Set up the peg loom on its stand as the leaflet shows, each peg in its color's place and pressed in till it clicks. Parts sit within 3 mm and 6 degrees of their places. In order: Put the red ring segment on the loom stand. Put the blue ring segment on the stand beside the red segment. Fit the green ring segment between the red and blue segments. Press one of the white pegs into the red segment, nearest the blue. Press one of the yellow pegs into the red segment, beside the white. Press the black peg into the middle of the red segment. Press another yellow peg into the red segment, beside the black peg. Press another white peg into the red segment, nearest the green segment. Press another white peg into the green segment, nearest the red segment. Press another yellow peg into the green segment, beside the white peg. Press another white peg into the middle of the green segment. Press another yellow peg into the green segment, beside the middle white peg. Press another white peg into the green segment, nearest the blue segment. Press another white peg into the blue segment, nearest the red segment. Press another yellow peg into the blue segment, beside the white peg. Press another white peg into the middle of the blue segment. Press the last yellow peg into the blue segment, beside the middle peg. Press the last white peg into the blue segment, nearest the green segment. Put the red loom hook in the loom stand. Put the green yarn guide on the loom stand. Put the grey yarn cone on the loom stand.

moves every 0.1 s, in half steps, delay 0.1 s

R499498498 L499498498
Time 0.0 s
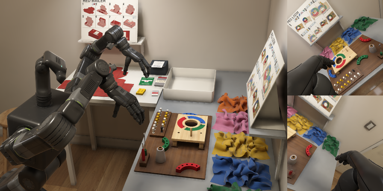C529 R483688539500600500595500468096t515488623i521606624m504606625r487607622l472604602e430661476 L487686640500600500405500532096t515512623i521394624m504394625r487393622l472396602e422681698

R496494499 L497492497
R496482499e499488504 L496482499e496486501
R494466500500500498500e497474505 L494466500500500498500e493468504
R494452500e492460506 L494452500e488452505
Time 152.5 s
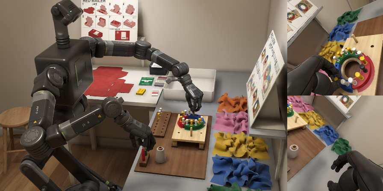C529 R495718530500600500600500496030t515524624i523569626m506569625r490540566l479539559e400693508 L560743645505600496439506579001t516461623i524446625m505445625r490457556l478458551e494686725

Lt499509501i501490501m501491500r500502505l501502505
Lt499510501i500490501m501491501l500501503
Lt499507501r500500502l500500502
L498494500t500502500i499499500m500499500l501501502
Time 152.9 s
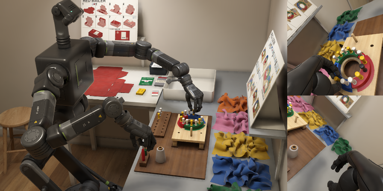C529 R496718530500600500600500496030t515524624i523569626m506569625r490540566l479539559e400693508 L560743645504600497439505579017t515469624i524437625m506437625r490459562l478461557e494686725

L498490500r500500502l500500502
L498480502i500501500m500501500r500500502l500500502
L497472505500498500500r500500502l500500501
L484466510500490500500e496476519
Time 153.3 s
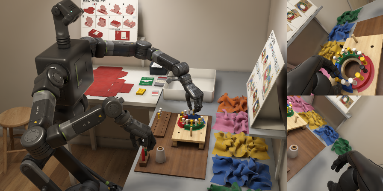C529 R496718530500600500600500496030t515524624i523569626m506569625r490540566l479539559e400693508 L560742645504600497439505579021t515471624i523436625m506435625r490459564l478461559e494685725

L467466519500482500500t500501500i500499500m500499500e489472535
L446476532500472502500
L427492542500468502500
L420502546500466502500
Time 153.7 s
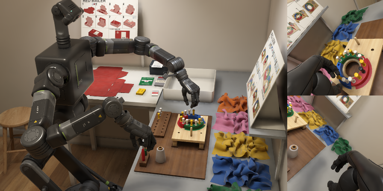C529 R496718530500600500600500496030t515524624i523569626m506569625r490540566l479539559e400693508 L554736648504600498430505572022t515472624i524435625m506435625r490459565l478461559e492681732

L418508547501464504500
L422512544501464504500
L420516544501464504500
L423520543500464502500
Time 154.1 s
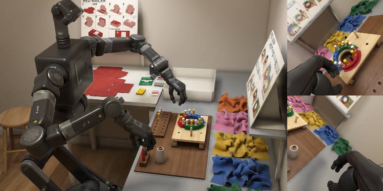C529 R495718530500600500600500496030t515524624i523569626m506569625r490540566l479539559e400693508 L538737657503600499415503552022t515472624i524435625m506434625r490459565l478461559e484682743

L423524543501464504500e472510531
L429532542501464504500e478512519
L436538536501464504500e483516514
L453544527500464502500
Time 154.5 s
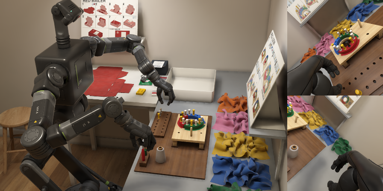C529 R495718530500600500600500496030t515524624i523569626m506569625r490540566l479539559e400693508 L522742666502600500404502529022t515472624i524435625m506434625r490459565l478461559e478685750

L471542517500466502500
L487536507500472502500
L497526503500480502500
L500512502500490502500
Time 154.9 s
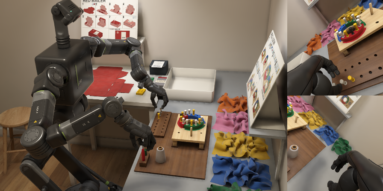C529 R495718530500600500600500496030t515524624i523569626m506569625r490540566l479539559e400693508 L515751670501600500400501506022t515472624i524435625m506434625r490459565l478461559e477690749

L498504500500496502500
hold
hold
L500498502
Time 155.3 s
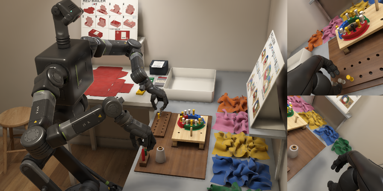C529 R495718530500600500600500496030t515524624i523569626m506569625r490540566l479539559e400693508 L515753670500600500400500501022t515472624i524435625m506434625r490459565l478461559e478691748

L500502500
L500510500t500495499i500502499m500502499
L500518500t500498500i500502500m500502500
L500518502t500498500i500501500m500501500
L500514502t501495499i500502500m500503499r500500499l501499498
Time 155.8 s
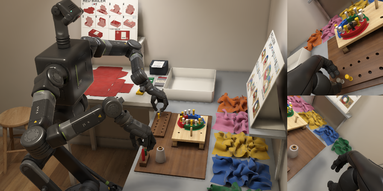C529 R495718530500600500600500496030t515524624i523569626m506569625r490540566l479539559e400693508 L515755670500600500400500501018t515469624i524436625m506436625r490459565l478461559e478692747

L498510500t500498500i500503500m500504500r500500501l501500500
Lt500498500i500504500
Lt499499501i500503500m500503501
Li500504500m500504500
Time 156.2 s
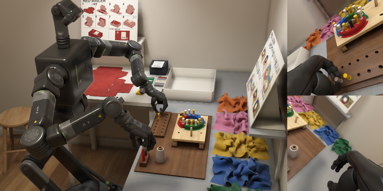C529 R495718530500600500600500496030t515524624i523569626m506569625r490540566l479539559e400693508 L515757670500600500400500501013t515467624i524439625m506440625r490459566l479461559e477693747

Lt500497500i500504500m500505500
L500498502t500496500i500504500m500505500
Lt500496500i500504500m500505500
L500492502t500501500i500504500m500499500
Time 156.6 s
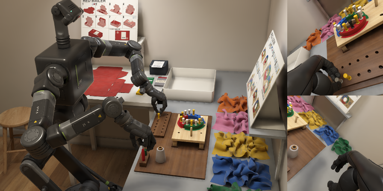C529 R495718530500600500600500496030t515524624i523569626m506569625r490540566l479539559e400693508 L515757670500600500400500501007t515465624i524444625m506444626r490459566l479461560e477693747

L500482500i500505500
L504466499500498500500t501493498i499502499m500504498r500500499
L507448496500496500500t501486496i499502498m500507497r500500497l500500498
L524434487502494498500t501489497i499500499m500506498e524476480
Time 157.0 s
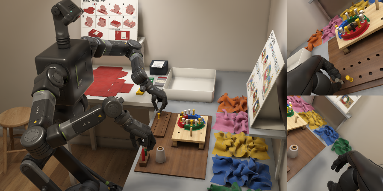C529 R495718530500600500600500496030t515524624i523569626m506569625r490540566l479539559e400693508 L516752669500600500400500500005t515465624i524446626m506444625r490459566l479461559e478692747

L547426471502492498500t501490497i499503498r500500497l501500497e539472465
L569430460502492500500t501490497i499505498m499506497r500500497l501499497
L582436453500490500500t501489497m499507497
L587446450500492498500r500500497l500500498
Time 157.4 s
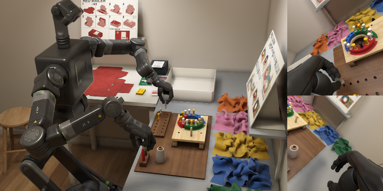C529 R495718530500600500600500496030t515524624i523569626m506569625r490540566l479539559e400693508 L526738663501600501400501495004t515464624i524445625m506444625r490459562l479461556e484687741

L589454450502492498500t500489497r500500497l500500498
L591460447502492498500t500489496l500500498e543480423
L591466447502490498500t500487496i499506498m500507497r500499497l500499498e538480420
L593476447499490496500t500486495i498507498m500508496l500499498e533484415
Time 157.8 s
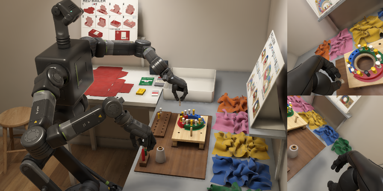C529 R496718530500600500600500496030t515524624i523569626m506569625r490540566l479539559e400693508 L545729652501600502401501488004t516463624i524445625m506445626r490460559l479460553e494684727

L591488447500492498500t500485495m499509496
L577506457502492498500r500499499l500499499
L551526472501492496500r500499499l500499499
L526538488
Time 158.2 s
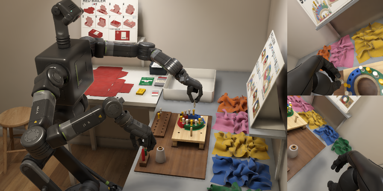C529 R496718530500600500600500496030t515524624i523569626m506569625r490540566l479539559e400693508 L562729642501600503402502482003t515463624i523445625m506445625r490458557l478459552e499682709

L508534498
L500522502500498498500t500488496m500507497r500499499
Lt500490497i499505498m500506497
hold
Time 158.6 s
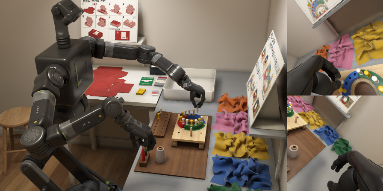C529 R495718530500600500600500496030t515524624i523569626m506569625r490540566l479539559e400693508 L565735641503600503402503480003t515463624i523445625m505445626r490458556l478458551e499685705

hold
hold
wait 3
L497498505
hold
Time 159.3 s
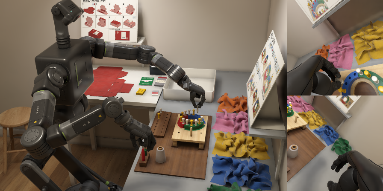C529 R495718530500600500600500496030t515524624i523569626m506569625r490540566l479539559e400693508 L565735641503600503402503480003t515463624i523445625m506445625r490457556l478458551e499685704

hold
hold
L500506500498500502500
L500514500
